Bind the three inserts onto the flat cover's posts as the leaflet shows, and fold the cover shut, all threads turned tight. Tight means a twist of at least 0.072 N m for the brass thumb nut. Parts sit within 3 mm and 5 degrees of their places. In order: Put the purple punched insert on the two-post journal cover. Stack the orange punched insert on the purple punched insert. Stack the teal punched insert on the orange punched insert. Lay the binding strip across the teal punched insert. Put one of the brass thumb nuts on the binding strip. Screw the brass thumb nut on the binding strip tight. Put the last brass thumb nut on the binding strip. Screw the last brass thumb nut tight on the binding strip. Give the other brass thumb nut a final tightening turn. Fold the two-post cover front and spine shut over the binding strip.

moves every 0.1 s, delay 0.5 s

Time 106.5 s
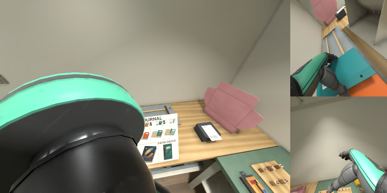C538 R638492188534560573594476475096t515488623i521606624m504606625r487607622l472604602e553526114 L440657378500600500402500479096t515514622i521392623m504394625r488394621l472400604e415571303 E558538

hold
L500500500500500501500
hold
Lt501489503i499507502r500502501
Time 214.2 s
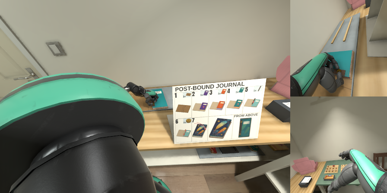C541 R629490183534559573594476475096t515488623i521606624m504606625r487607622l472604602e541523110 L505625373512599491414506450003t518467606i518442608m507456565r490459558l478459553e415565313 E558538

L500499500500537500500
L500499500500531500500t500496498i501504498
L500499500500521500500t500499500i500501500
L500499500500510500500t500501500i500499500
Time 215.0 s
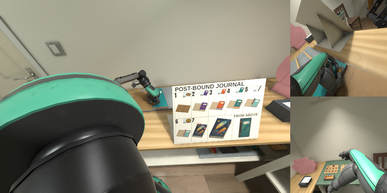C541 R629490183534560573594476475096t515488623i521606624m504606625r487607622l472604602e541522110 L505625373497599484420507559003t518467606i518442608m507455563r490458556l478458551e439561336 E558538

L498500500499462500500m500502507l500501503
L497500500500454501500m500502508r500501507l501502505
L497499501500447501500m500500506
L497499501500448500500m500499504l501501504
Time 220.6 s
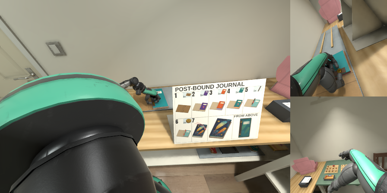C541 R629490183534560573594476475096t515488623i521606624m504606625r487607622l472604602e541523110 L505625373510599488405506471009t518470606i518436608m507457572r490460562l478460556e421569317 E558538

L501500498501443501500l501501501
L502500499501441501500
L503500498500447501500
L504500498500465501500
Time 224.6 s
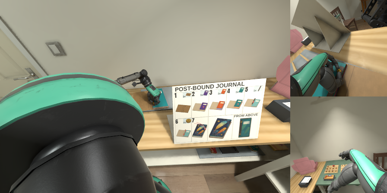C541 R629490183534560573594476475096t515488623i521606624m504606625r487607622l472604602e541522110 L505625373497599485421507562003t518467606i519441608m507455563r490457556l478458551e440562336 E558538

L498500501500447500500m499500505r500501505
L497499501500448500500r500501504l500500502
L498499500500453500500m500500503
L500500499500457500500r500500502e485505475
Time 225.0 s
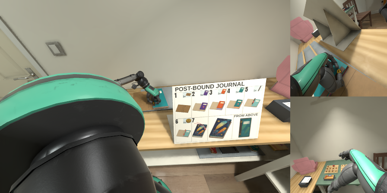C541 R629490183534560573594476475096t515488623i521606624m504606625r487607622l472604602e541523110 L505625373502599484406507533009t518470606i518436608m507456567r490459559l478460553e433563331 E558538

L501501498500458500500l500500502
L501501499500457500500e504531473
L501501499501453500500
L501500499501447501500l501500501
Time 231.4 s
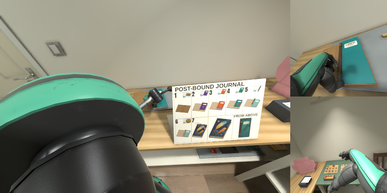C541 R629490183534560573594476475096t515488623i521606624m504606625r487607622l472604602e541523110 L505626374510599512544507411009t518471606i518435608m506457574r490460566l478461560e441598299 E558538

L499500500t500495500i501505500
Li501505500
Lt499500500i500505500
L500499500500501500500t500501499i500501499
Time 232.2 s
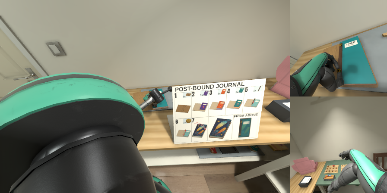C541 R629490183534560573594476475096t515488623i521606624m504606625r487607622l472604602e541523110 L505626373509599512544507411004t518467607i519440608m506457574r490460566l478461560e441598299 E558538

L499501501500533500500t500496499i501505498m500500497r500500497
L499501502500550500500t499495499i500506498m500500497l500500498e450465499
L500501502500557500500t500495498m500500497r500500497l500500498
L500501502500556500500i501507497m500500497l500500498
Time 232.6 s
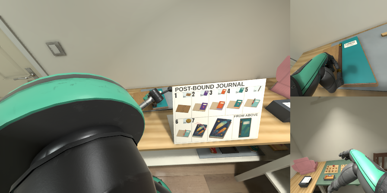C541 R629490183534560573594476475096t515488623i521606624m504606625r487607622l472604602e541523110 L505625373510599512540507409003t518467605i519441607m506457571r490460564l479461558e439597299 E558538

L500501502500551499500m500500497r500499497l500499498
L500500501500546499500m500500497l500499498
L501500501500543499500
L501500502500541500500t499495498m500499498r500499498l500499498
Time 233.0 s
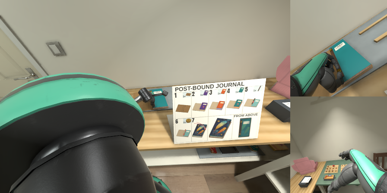C541 R629490183534559573594476475096t515488623i521606624m504606625r487607622l472604602e541523110 L505626374514599503478506403002t518466606i518441608m506457568r490460561l479461555e422584300 E558538

L501500502501541499500
L501500501501546499500
L502501500500553500500m500499499r499498499l500499500
L502500500500550500500
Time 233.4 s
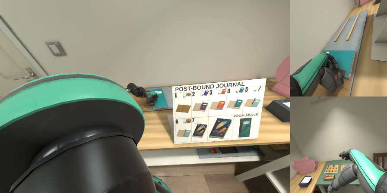C541 R629490183534560573594476475096t515488623i521606624m504606625r487607622l472604602e541523110 L505626373513599492420506440002t518466606i519441608m506457564r490459558l479460552e414564312 E558538

L502500500500541499500
L501500500500534500500
L500499500500530500500t500496498i501504497
L500499500500521500500t500499499i500501499
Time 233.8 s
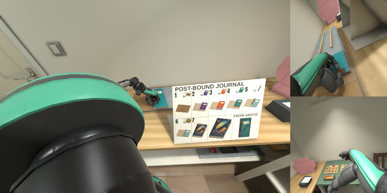C541 R629490183534559573594476475096t515488623i521606624m504606625r487607622l472604602e541523110 L505626373505599486400506503003t518467606i519442608m506455563r490458556l478459551e424561325 E558538

L500500500500511500500t500501500i500499500
L499499500500502500500t500502500i500499500
L500498500500493500500t500503500i500498500
L500499500499481500500t500503500i500497500e483504489
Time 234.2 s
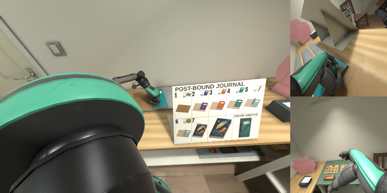C541 R629490183534560573594476475096t515488623i521606624m504606625r487607622l472604602e541523110 L505626373499599485413507549003t518467606i519442608m506455562r490457556l478458551e434558334 E558538

L500500500499471500500t499503500i499495500m500501504r500501502l500501501e475516478
L498500500500466500500m500501506r500500504l501502505
L498499501500459501500r500501504l500501503
L498499501500449500500m500500506r500502506l501501505
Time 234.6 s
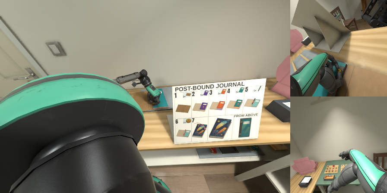C541 R629490183534560573594476475096t515488623i521606624m504606625r487607622l472604602e541523110 L505625373498599485419507558005t518468606i519440608m506455562r490457556l478458551e438559336 E558538

L497499501500447500500m500500506r500501504l501501504
L498499500500452500500r500500503l501501504
L500500499500456500500r500500502e484505473
L500501499501458499500m500500502r500500502
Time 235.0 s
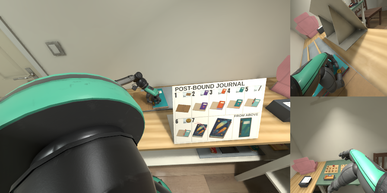C541 R629489183534560573594476475096t515488623i521606624m504606625r487607622l472604602e541522110 L505625373504599485401506512010t517471606i518436608m506456567r490458559l478460555e426564325 E558538

L500501498501457500500l500500501
L500501498500455500500r500501501
L501500499500449500500r500501501
L502501499500443501500
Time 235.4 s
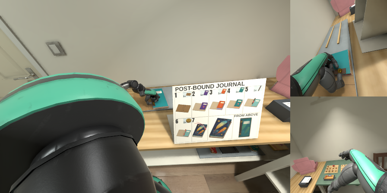C541 R629490183534560573594476475096t515488623i521606624m504606625r487607622l472604602e541523110 L505625374512599490413505450010t517471606i518435608m506456573r490459564l479461558e417566314 E558538

L503500498500441501500
L503500498500448501500
L503501498500467501500
L502502499500485501500
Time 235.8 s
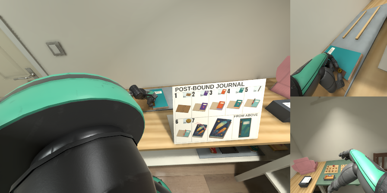C541 R629490183534560573594476475096t515488623i521606624m504606625r487607622l472604602e541523110 L504625374516599502471506404010t517471606i518435608m506456574r490460566l478461560e420581300 E558538

L501502499499495501500
hold
hold
hold
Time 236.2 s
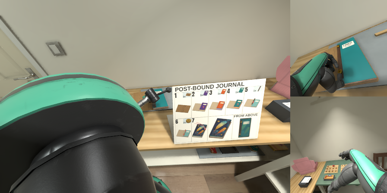C541 R629490183534560573594476475096t515488623i521606624m504606625r487607622l472604602e541523110 L504625374511599512540507409010t517471606i518435608m506456574r490460566l478461560e439597299 E558538

Lt500496501i500505500
L501500499
Lt500496500i501505500
Lt500497500i501505500
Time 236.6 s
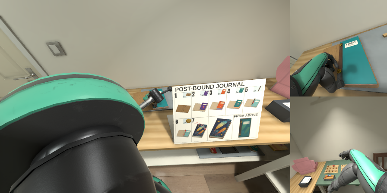C541 R629490183534560573594476475096t515488623i521606624m504606625r487607622l472604602e541523110 L505626373510599512544507411010t517471606i518435608m506456574r490460566l478461560e441597299 E558538

L500500500500501500500
L500500500500502500500t500501500i500501499
L500500500500505500500t500500498i500503497m500500499r500500499l500500499
L500500500500511500500t501497497i501505496m500500497r500500497l501500497
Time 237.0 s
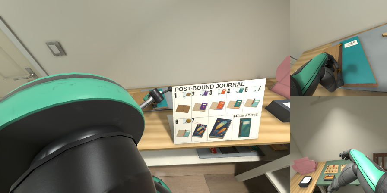C541 R629490183534560573594476475096t515488623i521606624m504606625r487607622l472604602e541523110 L505626373510599512544506410005t517468607i518439608m506456574r490460566l478461560e441597299 E558538

L500500501500529500500t501496497i501506497e467482499
L499500502500547500500m500500497r500500497
L499500502501557500500i501506498m500500497r500500497l501500497
L499500502501558500500t499495498m500500497
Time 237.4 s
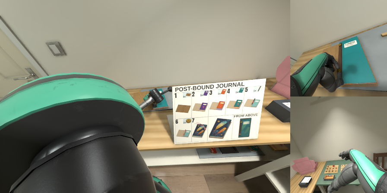C541 R629490183534560573594476475096t515488623i521606624m504606625r487607622l472604602e541523110 L505626373510599512541507409004t517467607i518441608m506456574r490460566l478461560e440597299 E558538

L500500502500552499500i501507497m500500497r500500497
L500500501500546499500t499496498m500500497r500499497l500500498
L500499501500543499500m500500497l500500498
L500500502501542500500
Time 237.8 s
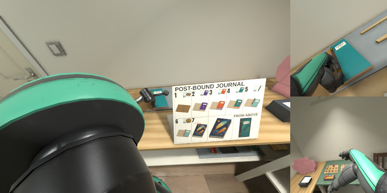C541 R629490183534560573594476475096t515488623i521606624m504606625r487607622l472604602e541523110 L505626373514599504482506402003t519467606i518441607m506456570r490460562l479461556e423585300 E558538

L500500502501541500500m500500497r500499498l500499498
L501500502500545499500
L502500501499552499500
L502500501500551499500m500499498r500499499l500499499
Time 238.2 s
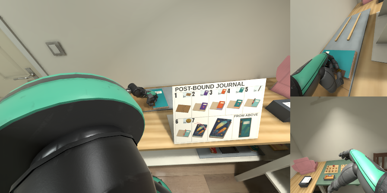C541 R629490183534560573594476475096t515488623i521606624m504606625r487607622l472604602e541523110 L505626373513599493422505437003t518466606i518441608m506456567r490460559l479461553e414565311 E558538

L501499500500543500500
L500499500500535500500
L499499501500531500500t499496498i501505497r499499499l500499500
L499499501500523500500t500499499i501502499r499500500l500500501
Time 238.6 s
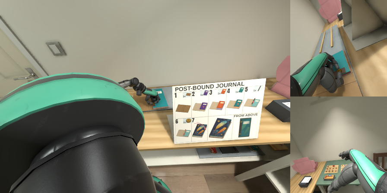C541 R629490183534559573594476475096t515488623i521606624m504606625r487607622l472604602e541523110 L505626373508599487401506489003t518467606i518442608m506456564r490459557l479460552e419562320 E558538

L500499500500513500500t500501500i500499500r500501500l500501500
L500499499500503500500t500502500l500501500
L500498500500495500500t500503501i499498500r501500500
L500499500500484500500t500504501i499495500m500501502r500500502l501500501e484494494
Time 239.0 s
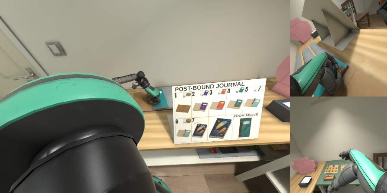C541 R629490183534560573594476475096t515488623i521606624m504606625r487607622l472604602e541523110 L505626373499599484412507547003t518467606i518442608m506455562r490458556l478459551e433558334 E558538

L500500500500474500500t500502500m500501507r500500504e476504484
L499500500500469500500i500496500m500502507r499499505l501501505e473516475
L498499501500464500500i500498500m500501507r500501506l500501504
L498500501500454500500t499500500m500500506
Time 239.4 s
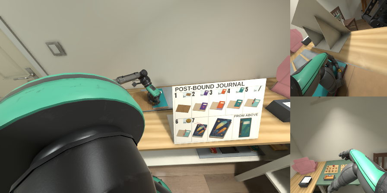C541 R629490183534560573594476475096t515488623i521606624m504606625r487607622l472604602e541523110 L505625373497599485419507559005t518468606i518441608m506455562r490459556l478459551e438560336 E558538

L498499501500448500500r500502503l500500502
L498499500500451500500r500500502
L499499499500456500500r500500502l500500502
L500500499500458499500e488508476
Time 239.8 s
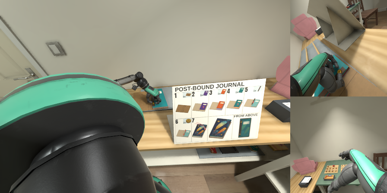C541 R629490183534560573594476475096t515488623i521606624m504606625r487607622l472604602e541523110 L506626373504599485402506519009t518471606i518436608m506457570r490458562l479460555e428564327 E558538

L500500498500459499500l500500502
L501501498500459500500
L501501499501453501500
L501501499500446501500l501500501
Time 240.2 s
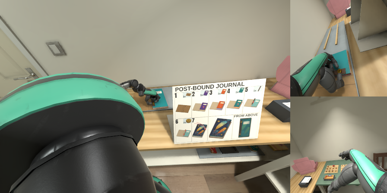C541 R629490183534560573594476475096t515488623i521606624m504606625r487607622l472604602e541523110 L505625374512599491414505450010t517471607i518435608m506457574r490460565l478460557e416565313 E558538

L502500498500442500500
L503500498500442501500
L503500498500455501500
L503501499500475501500
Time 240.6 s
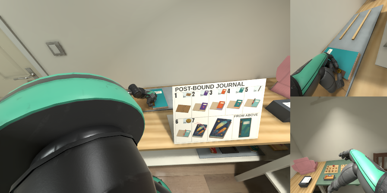C541 R629490183534560573594476475096t515488623i521606624m504606625r487607622l472604602e541523110 L505626373515599500460506409010t517471607i518435608m506457574r490460566l478461559e417577303 E558538

L501502499500490502500
hold
hold
L501500500
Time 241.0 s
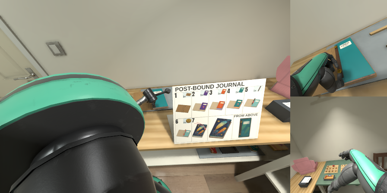C541 R629490183534560573594476475096t515488623i521606624m504606625r487607622l472604602e541523110 L504625373512599511536507407010t517471607i518435608m506457574r490460566l479461560e436595300 E558538

hold
hold
Lt500496500i500504500
L499500500t500495500i500505500
